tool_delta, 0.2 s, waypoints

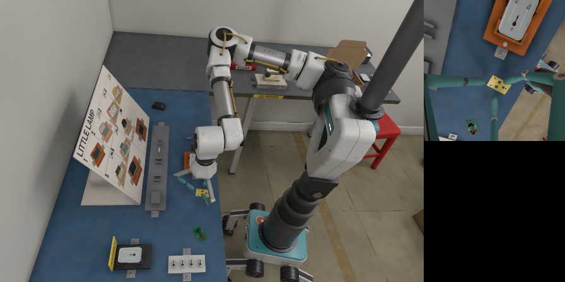R 56 868 516, 0 100 0, 100 0 -6, 41, tips 0 -27 168, 24 14 168, -23 14 168. Base. Camera 864, 9 74 66, 99 -12 0

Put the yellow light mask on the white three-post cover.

R500500517500500500499t500500500i500500500m501499500 B500500500
